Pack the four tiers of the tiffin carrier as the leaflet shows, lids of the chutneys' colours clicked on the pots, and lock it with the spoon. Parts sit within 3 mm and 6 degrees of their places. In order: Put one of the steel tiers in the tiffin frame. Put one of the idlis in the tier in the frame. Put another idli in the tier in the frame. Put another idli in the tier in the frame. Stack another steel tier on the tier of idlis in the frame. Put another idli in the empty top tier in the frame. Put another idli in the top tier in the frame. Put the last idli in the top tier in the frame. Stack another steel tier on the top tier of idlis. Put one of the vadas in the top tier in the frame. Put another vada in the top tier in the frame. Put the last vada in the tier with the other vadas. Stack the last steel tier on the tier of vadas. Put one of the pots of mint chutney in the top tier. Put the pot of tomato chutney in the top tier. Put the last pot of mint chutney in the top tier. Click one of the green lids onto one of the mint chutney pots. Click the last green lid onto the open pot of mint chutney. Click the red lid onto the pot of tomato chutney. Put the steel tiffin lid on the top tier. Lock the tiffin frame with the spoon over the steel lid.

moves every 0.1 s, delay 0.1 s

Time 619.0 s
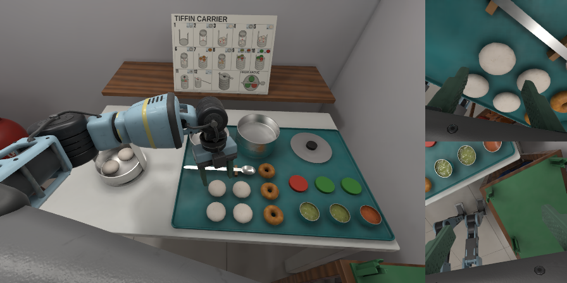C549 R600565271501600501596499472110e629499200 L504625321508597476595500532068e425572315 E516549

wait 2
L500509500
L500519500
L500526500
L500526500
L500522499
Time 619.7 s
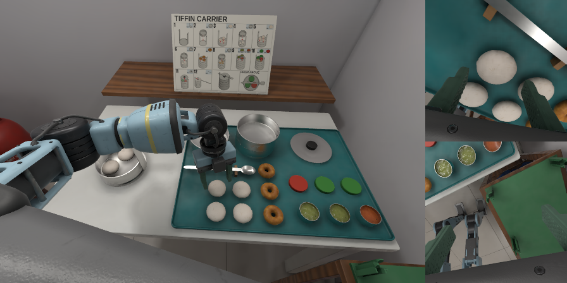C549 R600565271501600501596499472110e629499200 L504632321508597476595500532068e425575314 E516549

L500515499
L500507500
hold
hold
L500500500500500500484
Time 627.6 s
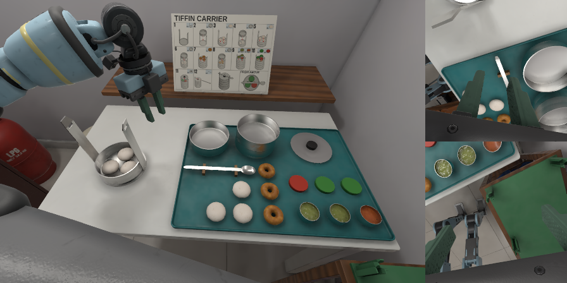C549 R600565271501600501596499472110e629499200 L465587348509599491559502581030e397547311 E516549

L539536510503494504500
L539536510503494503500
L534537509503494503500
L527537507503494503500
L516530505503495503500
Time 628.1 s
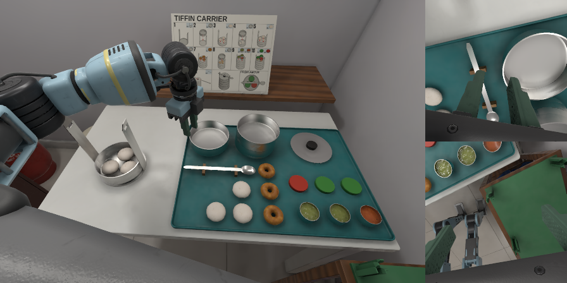C549 R600565271501600501596499472110e629499200 L485607354502600497548501588030e416555318 E516549

L507521503
L501511501501499501500
hold
hold
hold
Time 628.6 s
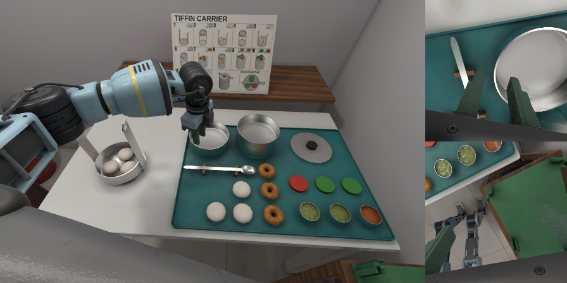C549 R600565271501600501596499472110e629499200 L490617355499600500544500590030e422559319 E516549

hold
L500512500e500502499
L500524500
L500532500
L500533500
L499528500
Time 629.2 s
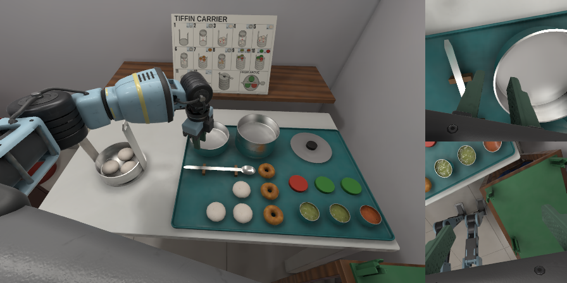C549 R600565271501600501596499472110e629499200 L490625355499600500544500590030e423562318 E516549

L500519499
L500509500
L500503500
hold
L500500500500500499470
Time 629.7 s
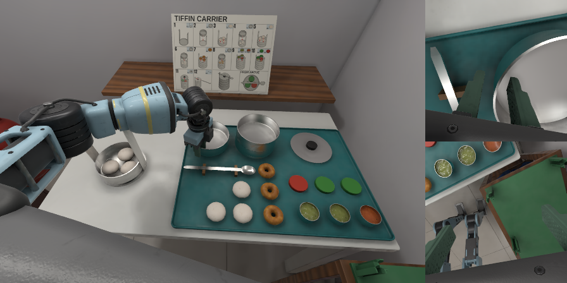C549 R600565271501600501596499472110e629499200 L489634355499600500544500590030e424566317 E516549

hold
hold
hold
hold
hold
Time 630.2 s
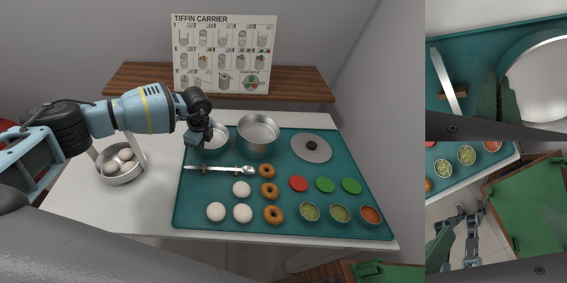C549 R600565271501600501596499472110e629499200 L489634355500600500544500590003e424566317 E516549

L500485500
L500469500
L500454501501499500500
L499448499
L495444498500499500500
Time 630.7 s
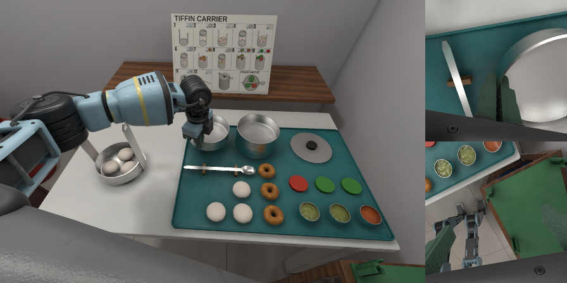C549 R600565271501600501596499472110e629499200 L489623355500600500544500590003e422562318 E516549

L488446496
L479450493e478475498
L471454489e471476495
L464459487500499500500
L460463485
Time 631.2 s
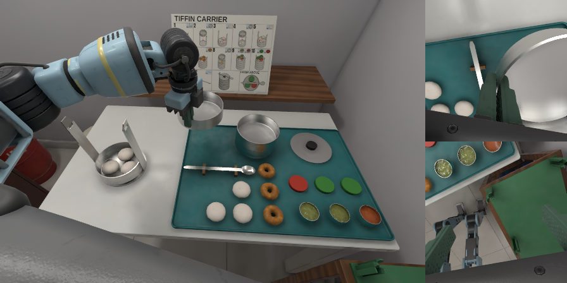C549 R600565271501600501596499472110e629499200 L481595352500600500543500590003e412549318 E516549

L457465484
L455469484
L453475483
L451482482500499500500
L448490481
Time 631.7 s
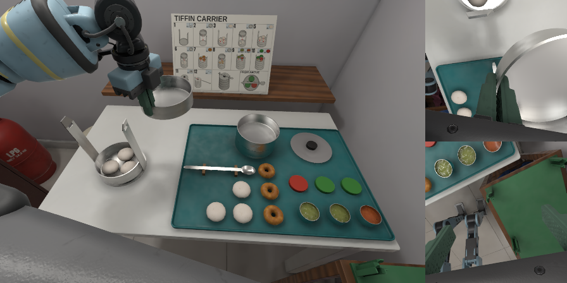C549 R600565271501600501596500472110e629499200 L458577343500600500542500591003e392542309 E516549

L446495480
L447499480
L448500480500499500500
L450500481
L454499483
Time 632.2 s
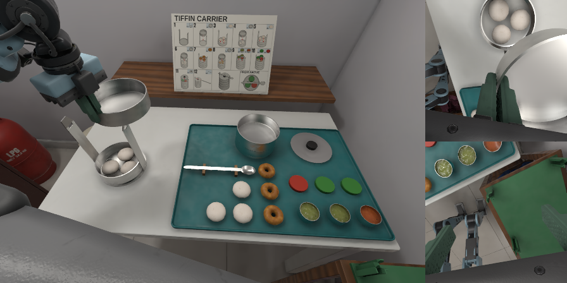C549 R600565271501600501596500472110e629499200 L430575333500600500541500591003e370541289 E516549

L466499488
L479500492
L490500496
hold
hold
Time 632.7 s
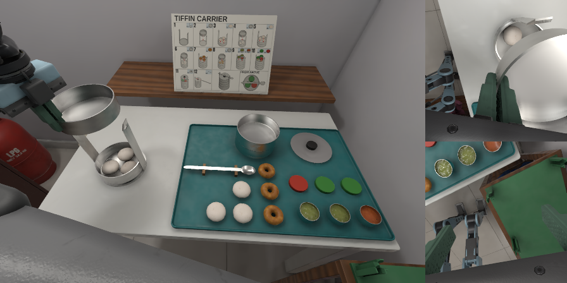C549 R600565271501600501596499472110e629499200 L414575327500600500540500591003e361540274 E516549

L500499501500499500500
hold
hold
L501511500
L501522500
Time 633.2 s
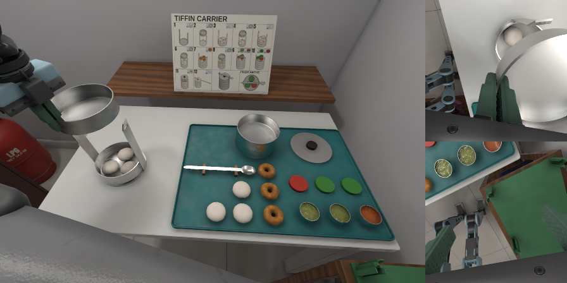C549 R600565271501600501596499472110e629499200 L414575327500600500540500592003e361540275 E516549

L500529499
L500531500501500500500
L500538500
L500544500
L500548500
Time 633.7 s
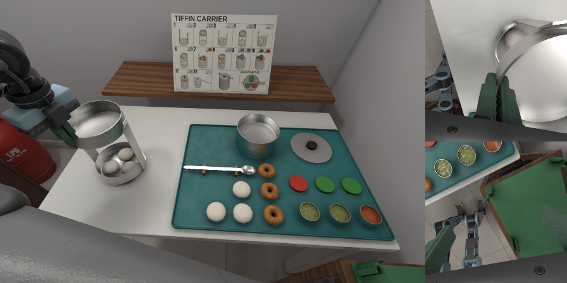C549 R600565271501600501596499472110e629499200 L414591327500600500540500592003e360542273 E516549

L500549500
L500546500
L500541500
L500531500
L500521500
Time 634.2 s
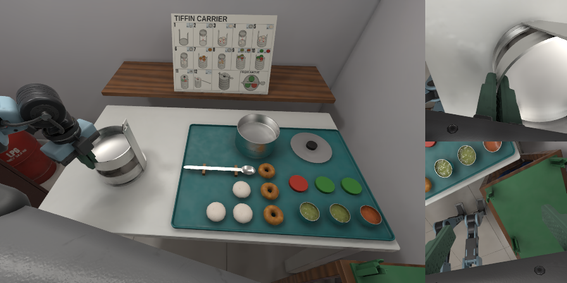C549 R600565271501600501596499472110e629499200 L414616327500600500540500592003e361546274 E516549

L500513500
L500509500
L501504500
L501502500500500500521
hold
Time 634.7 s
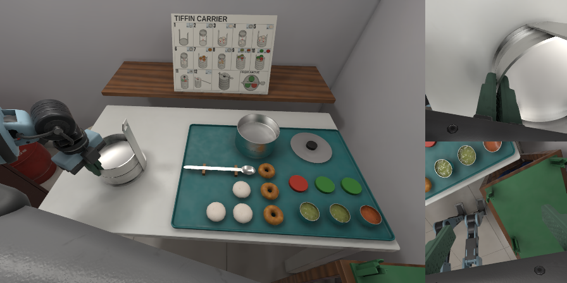C549 R600565271501600501596499472110e629499200 L414624327500600500540500592003e361548275 E516549

hold
hold
hold
hold
L500486500
L500470500
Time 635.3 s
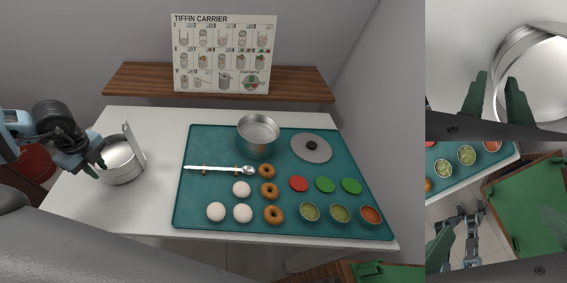C549 R600565271501600501596499472110e629499200 L414624327500600500540500592024e361548275 E516549

L500455500
L500448500
L502445500
L508448498500501500540
L525466494499503499540e505495515
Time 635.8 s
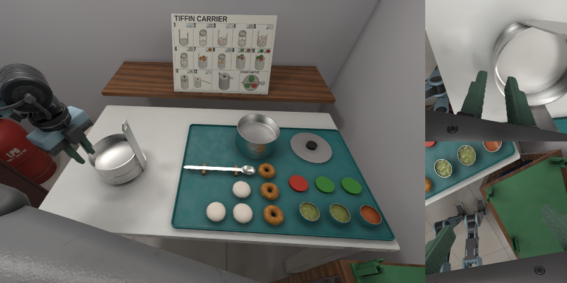C549 R600565271501600501596499472110e629499200 L414600327500600501540500592024e360543272 E516549

L542487489498505498539
L551504487497506497500
L552515485497507497500
L552519485497507496500
L553519485497507496500
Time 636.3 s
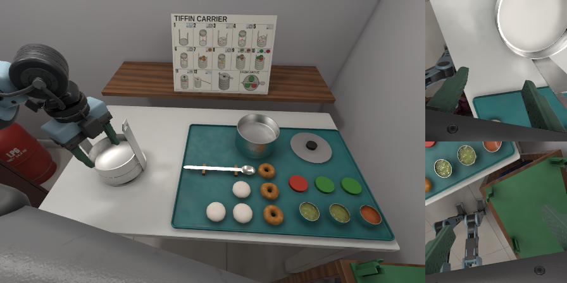C549 R600565271501600501596499472110e629499200 L435594321503600497548501588069e366544284 E516549

L553519486497507496500
L552519486497507496500e531513532
L552519485497507496500e534513530
L552518486498507496500e537515528
L552518485498507496500e539517526
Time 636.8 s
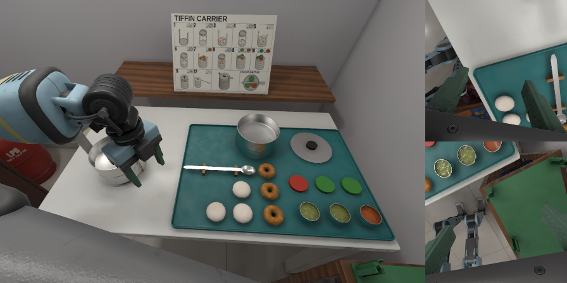C549 R600565271501600501596499472110e629499200 L463605313509599491559502581069e383552302 E516549

L551519485497507496500e541518523
L552518486497508496500
L551518487498507496500
L546522487498507496500
L539524489498506496500
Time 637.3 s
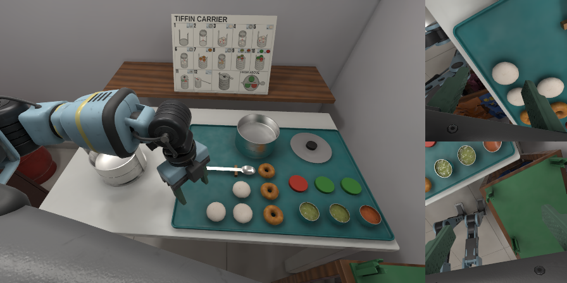C549 R600565271501600501596499472110e629499200 L491615306514598485570502572069e406562313 E516549

L524523492498504497500
L510518496499503498500
L503510500
hold
hold
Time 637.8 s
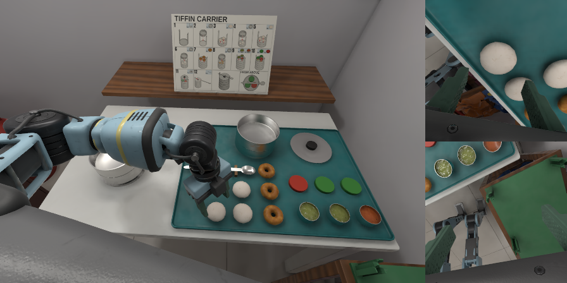C549 R600565271501600501596499472110e629499200 L502625302516597481575500566069e417569314 E516549

hold
hold
hold
L499499500
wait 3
L500510500
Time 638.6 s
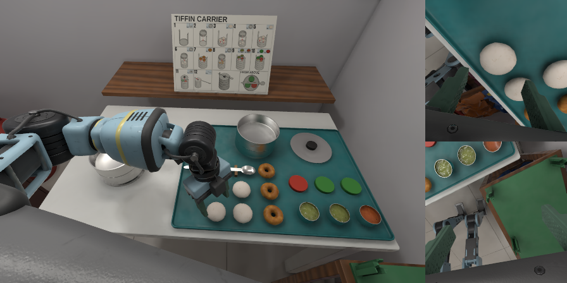C549 R600565271501600501596499472110e629499200 L502625302517597481575500566069e416569314 E516549

L500520500e501506498
L500526500
L500526500
L500522499
L500515500
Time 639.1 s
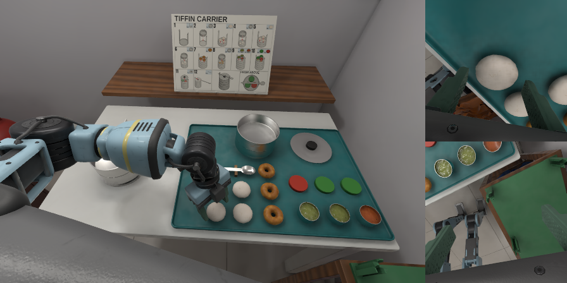C549 R600565271501600501596499472110e629499200 L502635302516597481575500566069e417573313 E516549

L500507501
hold
L500500500
L500500500500500500483
hold
hold
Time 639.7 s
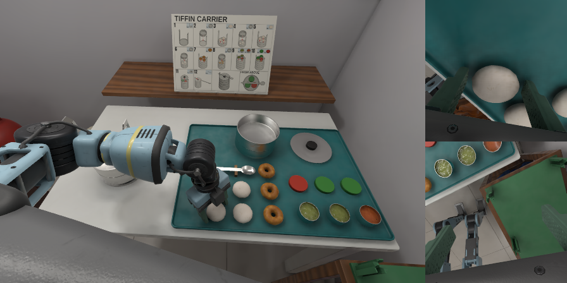C549 R600565271501600501596499472110e629499200 L502639302517597481575500566068e417575312 E516549

hold
hold
hold
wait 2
L499487500501500501500
L497473502
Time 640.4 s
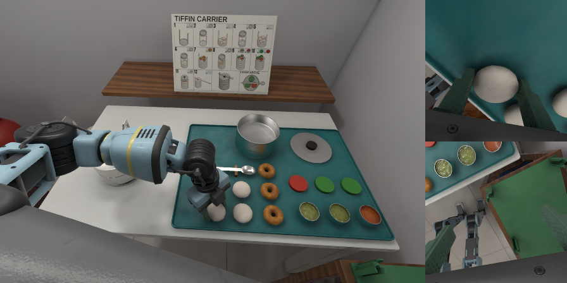C549 R600565271501600501596499472110e629499200 L502639302516597481575501566054e417575312 E516549

L490462507503499502500
L480458510503499503500
L472458514503500503500e478471503
L467462516503500503500e474471499
L465464517503499503500
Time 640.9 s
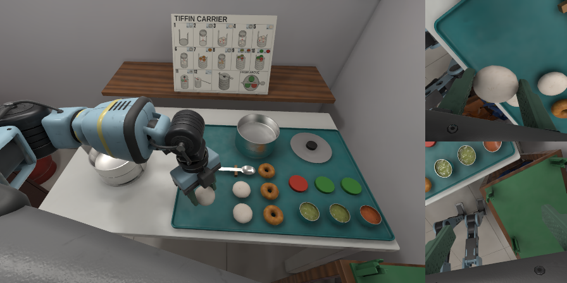C549 R600565271501600501596499472110e629499200 L493618307512598486574500567054e410564314 E516549

L465464518503499504500
L465464518503500504500
L465464518503500504500
L465464518503499503500
L465464518503499503500
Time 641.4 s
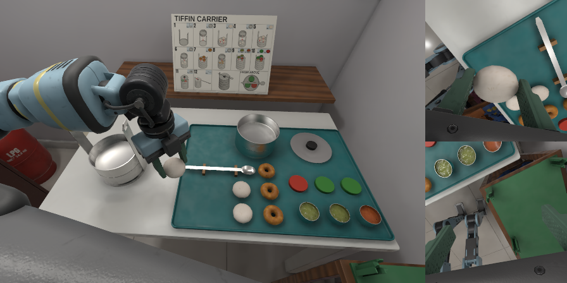C549 R600565271501600501596500472110e629499200 L474598317507600493574500568054e396551310 E516549

L464466518503499504500
L462468520503499504500
L459474521503499503500
L456481522503499503500e476488480
L454489523504500504500
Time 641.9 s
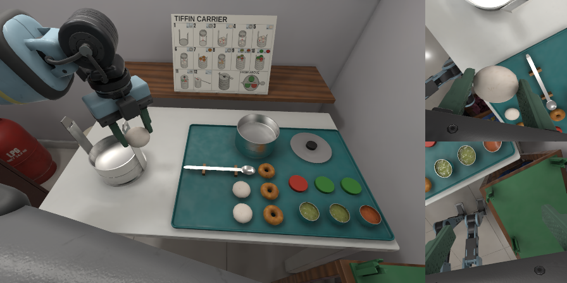C549 R600565271501600501596500472110e629499200 L453582327502600498572500569054e383543303 E516549

L453494524504500504500
L455498523503499503500
L460499521503499503500
L470500515
L481500509501500502500
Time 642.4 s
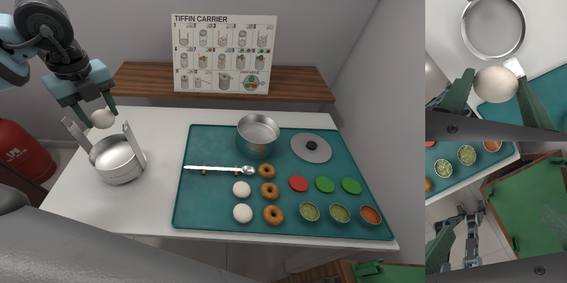C549 R600565271501600501596499472110e629499200 L430579339496600504572500570054e373541292 E516549

L491500505501500501500
hold
L500500500
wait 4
L501500500
hold
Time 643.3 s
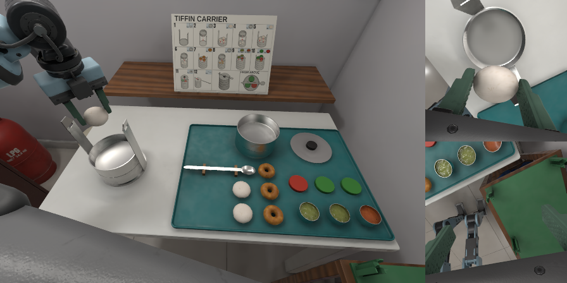C549 R600565271501600501596499472110e629499200 L426579341495600505572500570054e371541291 E516549

hold
hold
L501512499496500496500
L502524498492500492500
L502532497489499489500
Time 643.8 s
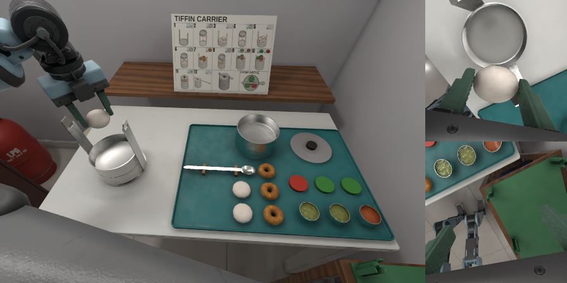C549 R600565271501600501596499472110e629499200 L427583341499600501572500570054e371542291 E516549

L503534497489499488500
L503536497489500489500
L502537498491500491500
L501542499495500495500e502508502
L500546499498500498500
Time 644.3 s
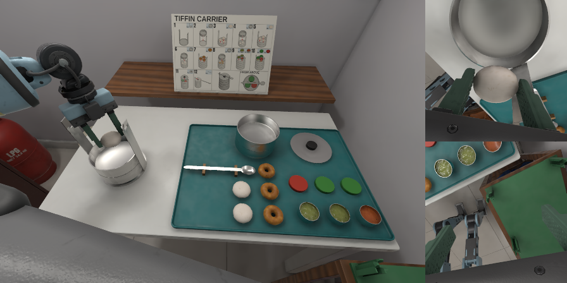C549 R600565271501600501596499472110e629499200 L428602339517597482571500570054e370547289 E516549

L500546500
L500543500
L500533500
L500522500
L500513500
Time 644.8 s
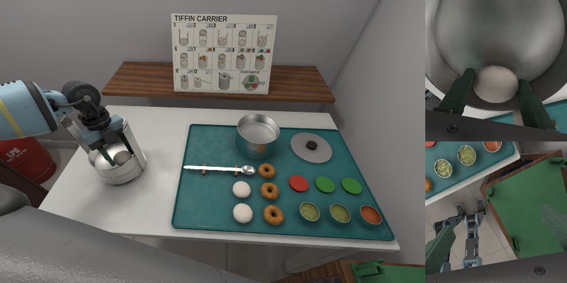C549 R600565271501600501596499472110e629499200 L428623339518597481571501570054e372553290 E516549

L500509500
L500505500
L500503500500500500508
hold
hold
